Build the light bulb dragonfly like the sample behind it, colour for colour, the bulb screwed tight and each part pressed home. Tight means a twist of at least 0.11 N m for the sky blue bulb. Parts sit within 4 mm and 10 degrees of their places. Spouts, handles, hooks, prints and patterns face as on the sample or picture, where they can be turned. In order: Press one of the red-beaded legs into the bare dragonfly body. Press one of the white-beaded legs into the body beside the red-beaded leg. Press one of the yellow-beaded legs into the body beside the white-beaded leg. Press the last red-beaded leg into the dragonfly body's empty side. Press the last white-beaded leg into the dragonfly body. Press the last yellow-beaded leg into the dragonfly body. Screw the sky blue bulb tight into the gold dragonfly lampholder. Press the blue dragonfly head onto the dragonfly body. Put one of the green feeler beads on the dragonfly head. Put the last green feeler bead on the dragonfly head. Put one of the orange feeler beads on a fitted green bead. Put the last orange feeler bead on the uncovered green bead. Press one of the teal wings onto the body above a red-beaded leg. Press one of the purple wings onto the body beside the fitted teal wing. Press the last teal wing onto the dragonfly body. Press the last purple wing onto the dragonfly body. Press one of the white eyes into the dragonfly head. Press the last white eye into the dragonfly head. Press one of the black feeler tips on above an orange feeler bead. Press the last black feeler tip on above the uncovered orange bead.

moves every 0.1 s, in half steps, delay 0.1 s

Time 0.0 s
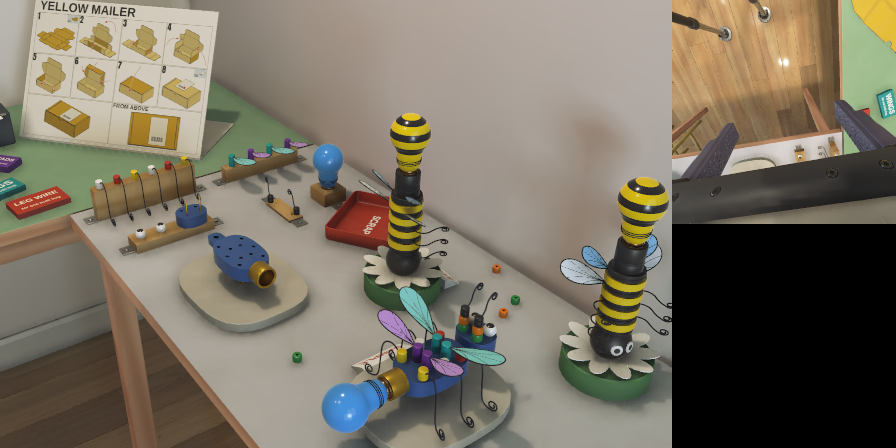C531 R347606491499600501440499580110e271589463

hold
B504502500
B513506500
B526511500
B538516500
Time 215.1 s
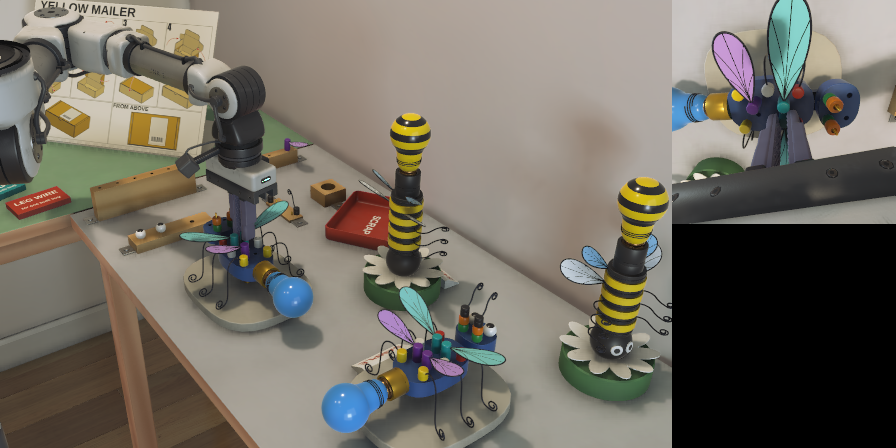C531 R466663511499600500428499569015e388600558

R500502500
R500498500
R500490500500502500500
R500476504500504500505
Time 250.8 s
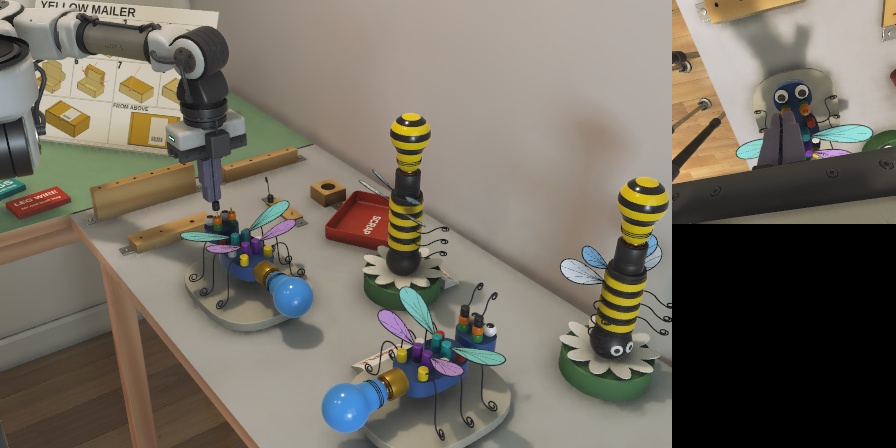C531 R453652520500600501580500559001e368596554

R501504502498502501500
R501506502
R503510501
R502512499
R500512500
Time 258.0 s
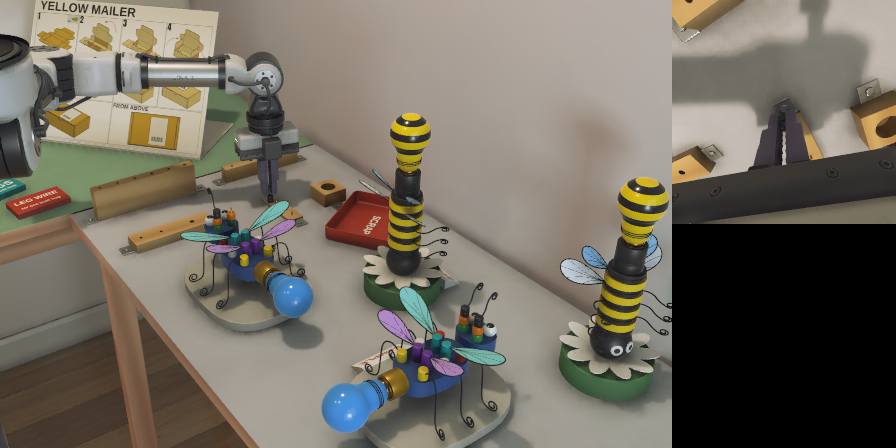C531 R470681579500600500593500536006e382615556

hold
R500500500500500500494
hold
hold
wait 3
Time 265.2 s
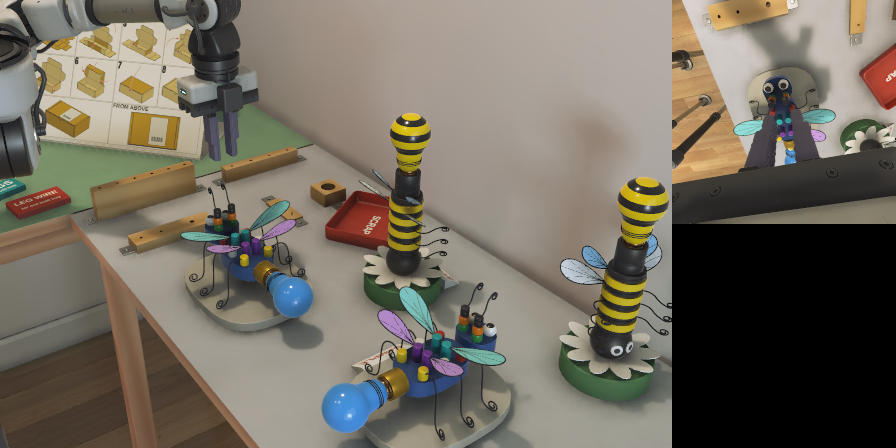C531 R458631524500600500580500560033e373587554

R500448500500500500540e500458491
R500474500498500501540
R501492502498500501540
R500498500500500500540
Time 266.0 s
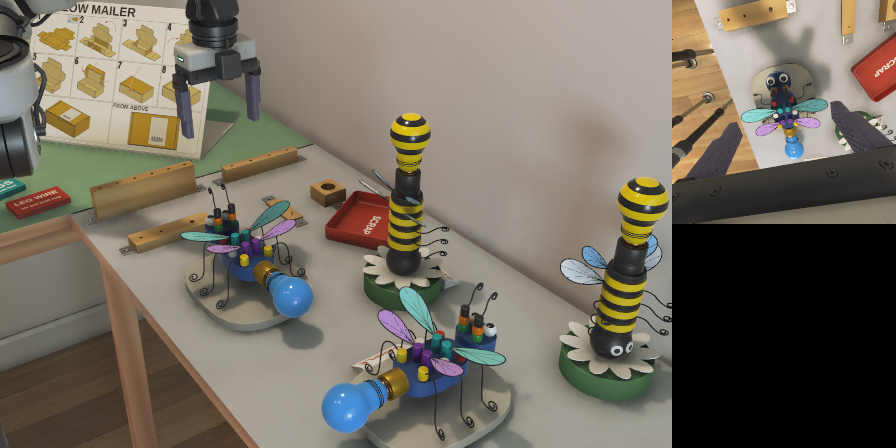C531 R458623524500600500580500560110e373581553

hold
hold
hold
hold
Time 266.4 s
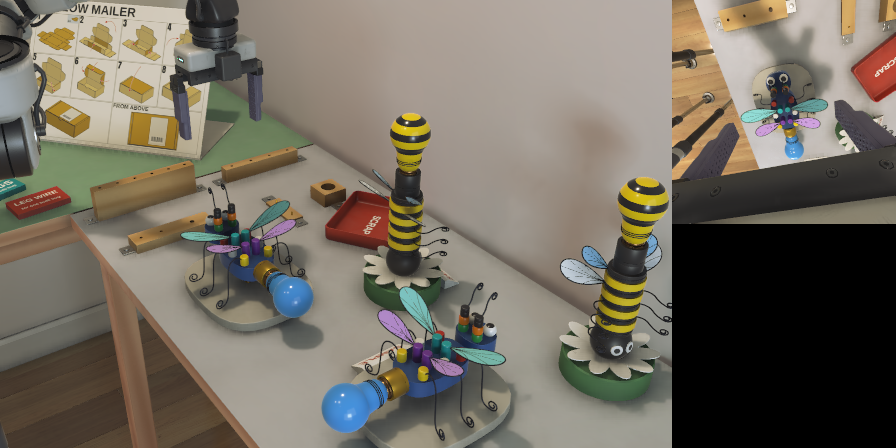C531 R458623524500600500580500560110e373582553

hold
hold
hold
hold
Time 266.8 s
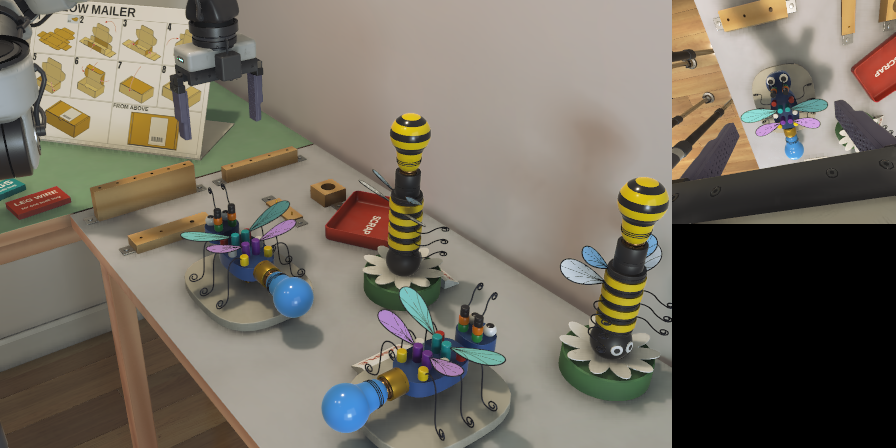C531 R458623524500600500580500560110e373582553

done
